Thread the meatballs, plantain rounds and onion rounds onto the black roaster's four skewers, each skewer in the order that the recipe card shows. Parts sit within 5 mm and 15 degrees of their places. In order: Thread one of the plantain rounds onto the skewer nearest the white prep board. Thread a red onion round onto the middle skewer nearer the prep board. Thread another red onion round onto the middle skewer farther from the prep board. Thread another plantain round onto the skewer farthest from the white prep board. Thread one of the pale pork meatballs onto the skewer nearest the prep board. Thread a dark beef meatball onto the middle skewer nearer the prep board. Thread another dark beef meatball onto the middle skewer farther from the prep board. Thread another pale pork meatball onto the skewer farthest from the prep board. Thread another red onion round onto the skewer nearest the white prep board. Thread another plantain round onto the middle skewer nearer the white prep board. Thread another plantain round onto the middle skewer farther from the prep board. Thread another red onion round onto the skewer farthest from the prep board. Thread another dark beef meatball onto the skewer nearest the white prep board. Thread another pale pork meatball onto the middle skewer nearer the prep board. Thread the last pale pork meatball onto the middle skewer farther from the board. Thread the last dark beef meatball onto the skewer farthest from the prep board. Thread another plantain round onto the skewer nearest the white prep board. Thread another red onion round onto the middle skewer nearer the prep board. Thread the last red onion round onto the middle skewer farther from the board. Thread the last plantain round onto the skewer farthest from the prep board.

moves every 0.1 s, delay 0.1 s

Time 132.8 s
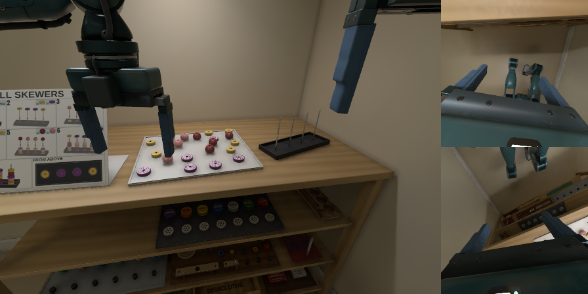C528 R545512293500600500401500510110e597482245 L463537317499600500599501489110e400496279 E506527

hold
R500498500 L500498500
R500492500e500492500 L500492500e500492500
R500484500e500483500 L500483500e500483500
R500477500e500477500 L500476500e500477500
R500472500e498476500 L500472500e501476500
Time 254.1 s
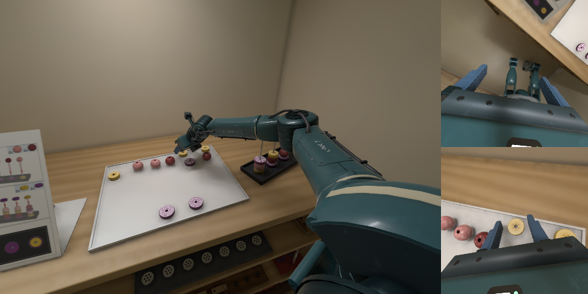C532 R459604417450571549570500572052e545547345 L408534262500600499576501565110e393493190 E459531

R501508500
hold
hold
R499500500500500500492
hold
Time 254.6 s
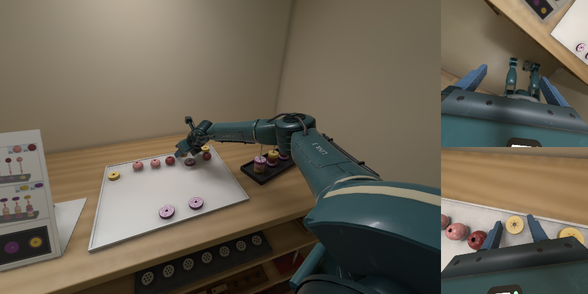C532 R460607417450571549570500571052e544549344 L408534262500600499576501565110e393493190 E459531

R500500500500500500492
R501500500500500500492
R500500500500500500492
R500500500500500500492
hold
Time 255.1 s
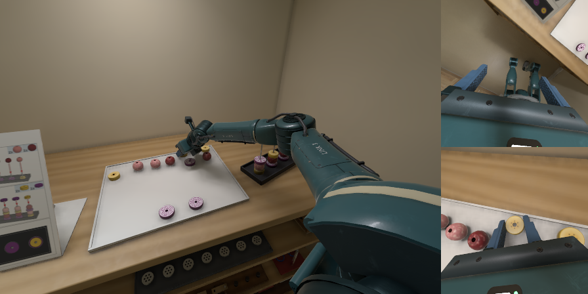C532 R459607417450571550570500571036e544549344 L408534262500600499576501565110e393493190 E459531

R500500500500500500492
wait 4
R499500499
hold
hold
hold
R502493500
R505485499
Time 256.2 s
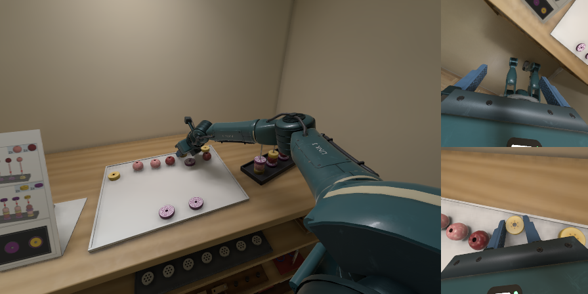C532 R459607416450571550570500571036e544549344 L408534262500600499576501565110e393493190 E459531

R517474498
R529469495e534483497
R542468493e544483492
R548473491499501500500
R552477491499503500500
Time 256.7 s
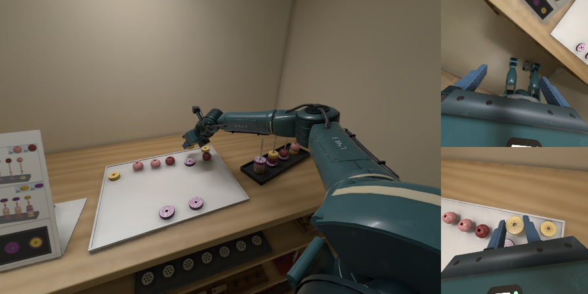C532 R470595415450570550570499571036e557543343 L408534262500600499576501565110e393493190 E459531

R552478491499504500500
R553478491500504500500
R553479491500505500500
R554480491500505500500
R554480491499505500500
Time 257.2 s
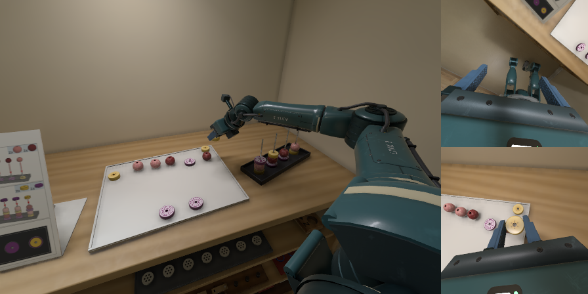C532 R497583410453570553575500567036e581541333 L408534262500600499576501565110e393493190 E459531

R554481491499505500500
R554481492500506500500
R554482492500506500500
R555483492500505500500
R556485492500504500500e521513471
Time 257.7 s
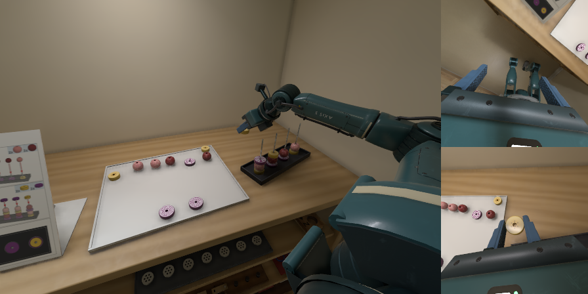C532 R525572405458570557581500559036e598544318 L408534262500600499576501565110e393493190 E459531

R556488493500504500500
R556493493499504500500
R557497493499503499500
R556501496
R551504500500501500500e508509482
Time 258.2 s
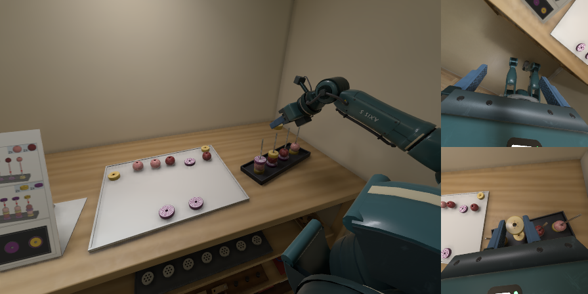C532 R554567400462571560584500554036e608550303 L408534262500600499576501565110e393493190 E459531

R537504504e503508492
R523502506
R510501505
R503500502
hold
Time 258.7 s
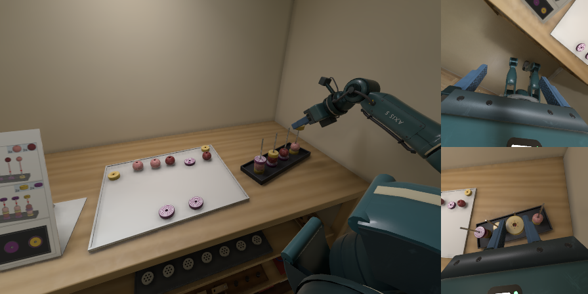C532 R571568401462571560585501553036e610552299 L408534262500600499576501565110e393493190 E459531

hold
R496501506
R492501512
R488502517
R488502518
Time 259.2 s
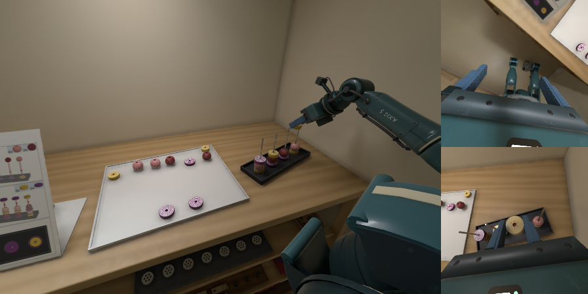C532 R569568405462571560585500553036e609551301 L408534262500600499576501565110e393493190 E459531

R491503513
R496505506
R499508501
R500509500
R500513500
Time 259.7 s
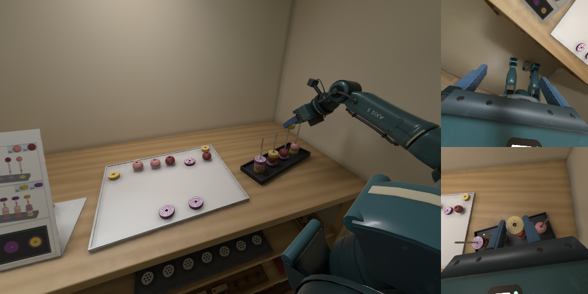C532 R566571409462571560585500553036e606549306 L408534262500600499576501565110e393493190 E459531

R500516500
R500522500
R500526500
R500530500e501504497
R500532499e501505497
